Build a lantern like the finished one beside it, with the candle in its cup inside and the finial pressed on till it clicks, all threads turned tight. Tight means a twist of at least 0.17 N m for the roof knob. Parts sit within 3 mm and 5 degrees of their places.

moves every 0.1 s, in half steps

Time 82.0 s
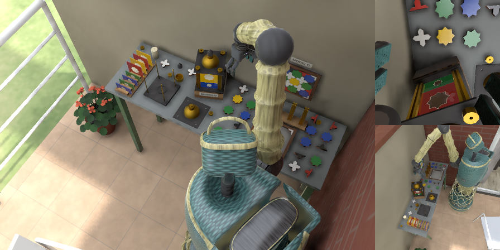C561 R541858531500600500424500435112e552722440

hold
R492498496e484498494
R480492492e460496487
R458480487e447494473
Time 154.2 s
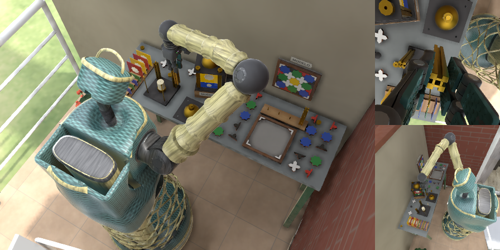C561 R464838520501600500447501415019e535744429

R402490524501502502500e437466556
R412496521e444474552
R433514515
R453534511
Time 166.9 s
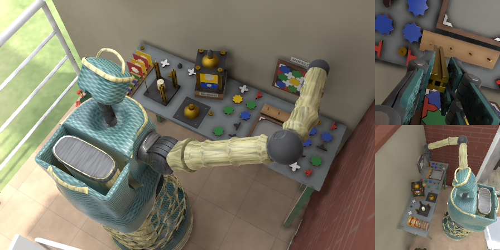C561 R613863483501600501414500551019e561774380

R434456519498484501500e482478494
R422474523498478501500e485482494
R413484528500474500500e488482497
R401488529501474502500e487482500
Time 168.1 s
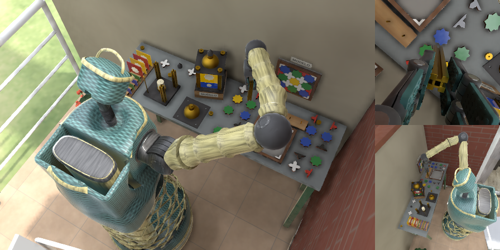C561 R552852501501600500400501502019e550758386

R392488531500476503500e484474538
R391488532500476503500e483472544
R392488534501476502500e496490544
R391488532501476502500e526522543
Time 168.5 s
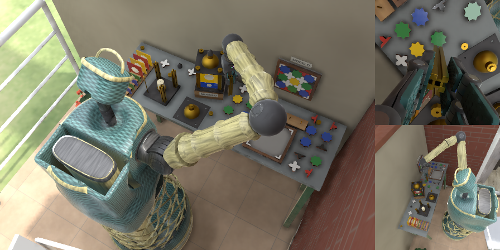C561 R526849508501600500402501482019e546753395

R392490531501476502500e528524549
R395490531500476503500e503498559
R392488534500476503500e479476564
R387486535501476502500e470468566
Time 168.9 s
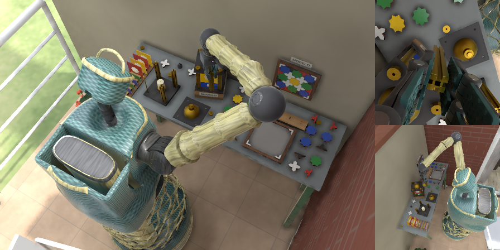C561 R503847515501600500406501465019e547753408

R389488533501476502500e465468568
R393488532501476502500e461470571
R393488532500476503500e461474571
R389488533500476503500e457474572
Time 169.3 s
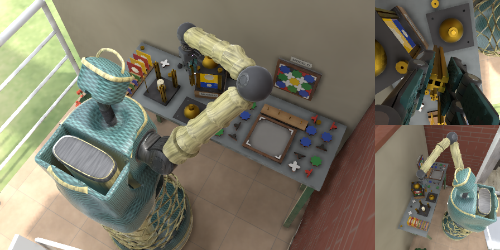C561 R480844522501600500414500448019e538745423

R389488533501476502500e453478573
R392488534501476502500e453480573
R393488532501476502500e451482574
R392488534500476503500e448486573
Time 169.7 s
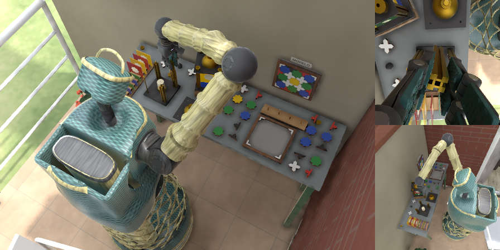C561 R457841528501600500425501434019e527740438

R389488533500476503500e444488574
R390488535501476502500e443492573
R393488532501476502500e443494570
R402490531501476502500e446498565
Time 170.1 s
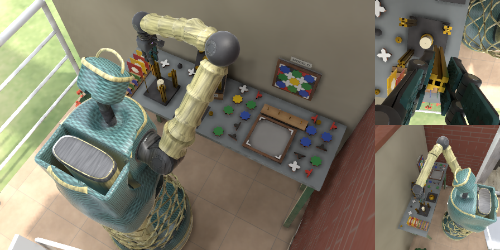C561 R434838535501600500438500422019e514738454

R414494526501478502500
R432508520500484503500
R451522515500490503500
R473532511
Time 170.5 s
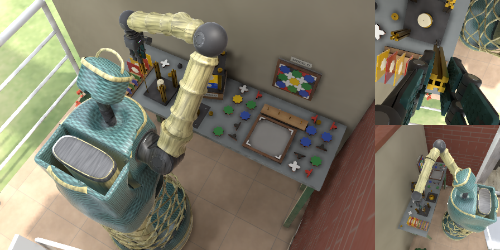C561 R420841539500600499447500415019e505738465

R488534507
R497522502
hold
hold
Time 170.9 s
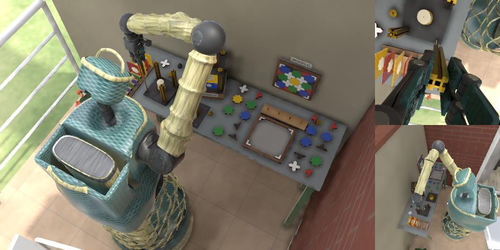C561 R420845539500600500447500415019e503739467

hold
R500502500
hold
R502504499
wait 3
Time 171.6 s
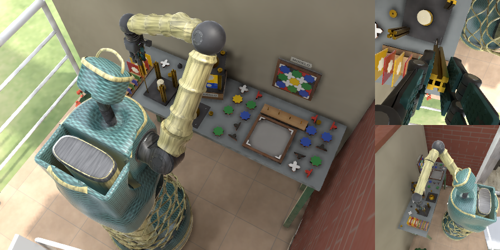C561 R420845539500600500447500415019e503739467

R500508500
R500516500
R500522500e502506509
R499520498e502506509
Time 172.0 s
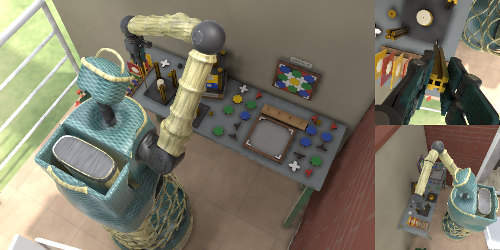C561 R420848539500600500447500415019e503739469

R499512498e501504504
Re500500503
hold
hold
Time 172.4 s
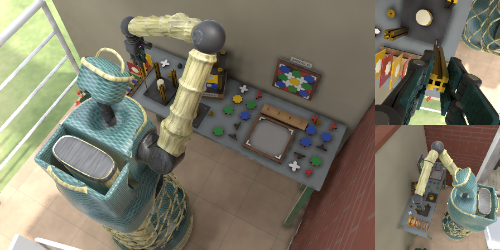C561 R420849539500600500447500415019e503740469

R500516500
R500532500
R500554500
R500570503502500499500e485514532
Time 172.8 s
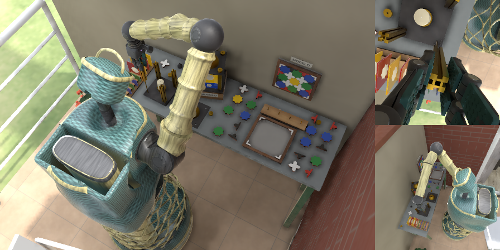C561 R420857539500600500447500415019e502741472

R500580500e483516536
R500582500e478518537
R502580499e475518540
R500578500e475518540
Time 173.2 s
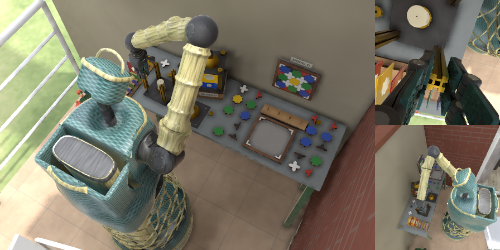C561 R420875539500600500447500415019e497745481

R500562500500500497500e477514533
R500548500e481512525
R502532499e487508515
R502524499
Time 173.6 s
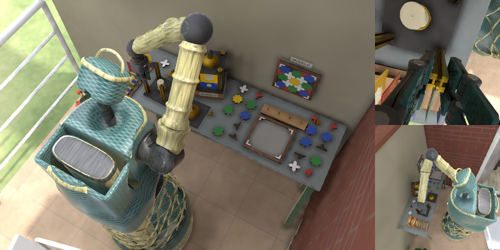C561 R420884539502600500447501415019e493747487

R500514500500500503500
hold
R499504498500500503500
hold
hold
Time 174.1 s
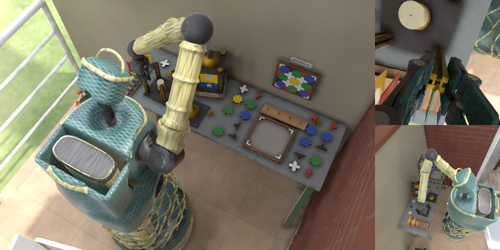C561 R420885539501600500447501415019e493748487

R500504500500500503515
hold
R500502500
hold
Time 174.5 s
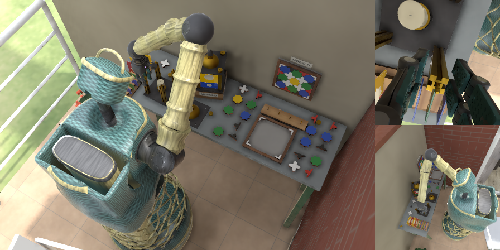C561 R420886539500600500447500415034e494748487

R499492498
R500480500
R500460500
R500438500
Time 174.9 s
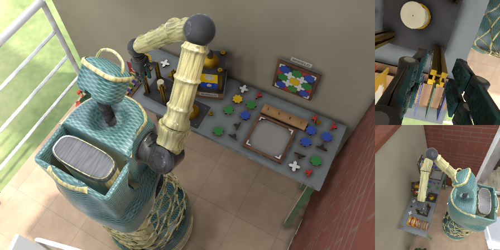C561 R420882539499600500447500415034e496747485

R492438503500500500480
R486458511e507496492
R470488523
R451518538499498498500
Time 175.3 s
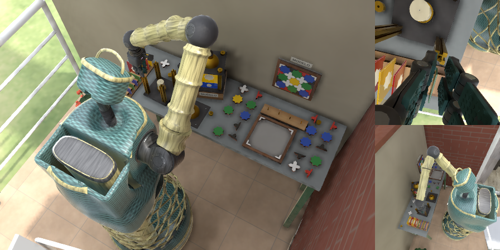C561 R417871542499600501447500415014e496745482

R436536548499496498500
R427542552500496500500
R429550553500496500500e436540568
R439558548e439544565
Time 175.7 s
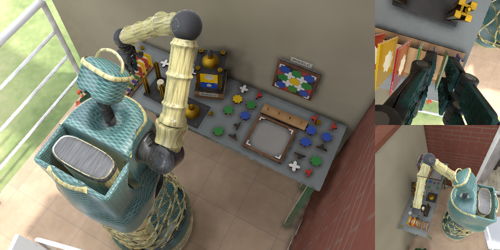C561 R402880553500600499449500414014e482752496

R451566538503498500500e445542556
R466572524503498500500
R481568512
R494552505
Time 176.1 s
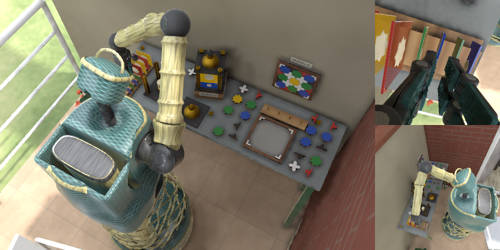C561 R394894559501600500450500413014e472760507

R498532501
R500514500
R502504499
hold
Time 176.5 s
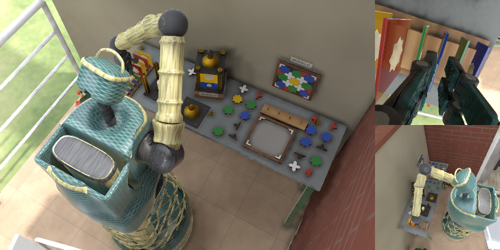C561 R394898559500600500450500413014e470762508

hold
hold
R500512500
R500522500
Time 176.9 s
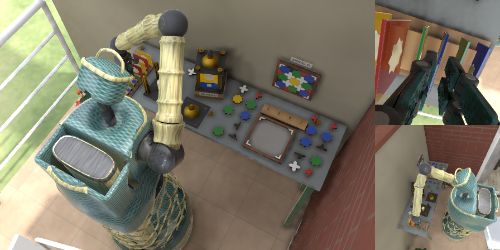C561 R394899559500600500450501413014e470762509

R498530501
R498532501
R500530500
R500524500
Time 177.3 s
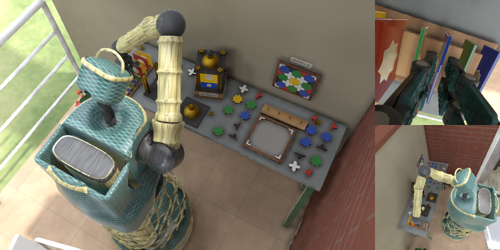C561 R394905559500600500450500413014e468765511

R500514500
hold
hold
R499500498500500500486
